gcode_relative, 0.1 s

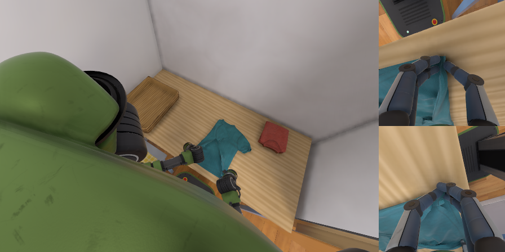R 271 -112 21, 0 4 -100, -96 28 1, 0, tips 0 -5 145, 12 -1 144, -12 6 148. L 281 163 18, 0 0 -100, 38 93 0, 6, tips 0 12 146, 12 -12 146, -12 -11 146. Base. Camera 83 34 924, 38 25 -89, 55 -84 0

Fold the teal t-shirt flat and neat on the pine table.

T2 G91 G1 X-0.1 Y-0.6 Z0.0 A0.0 B0.0 C0.0 S0.0
T2 M100 (thumb) 0.0 -1.4 0.0
T2 M100 (index) 0.0 1.2 0.5
T2 M100 (middle) 0.0 1.3 0.0
